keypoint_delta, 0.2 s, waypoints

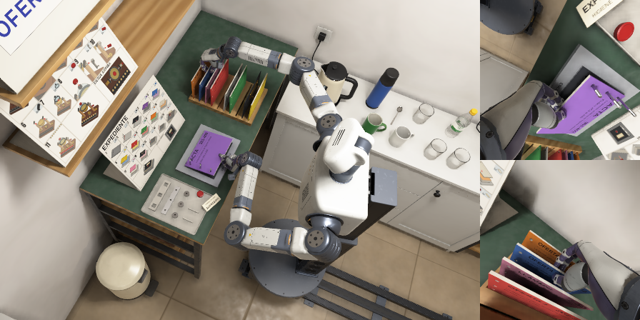R -2 1554 1278, 0 100 0, -92 0 38, 9, tips 15 35 124, 23 59 125, 6 59 125, -10 40 66, -21 40 59. L 75 1649 856, -70 31 65, -27 -95 16, 0, tips 15 -41 124, 23 -54 125, 6 -54 124, -10 -43 56, -22 -42 51. Camera 1703, 9 89 45, 100 -10 0

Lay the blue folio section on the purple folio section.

R500500500493500503507500497t500504500i501496500m500496500r500500500l500500500 L500500500500500500500500500t501490495i499507498m500506498r500500500l500500500
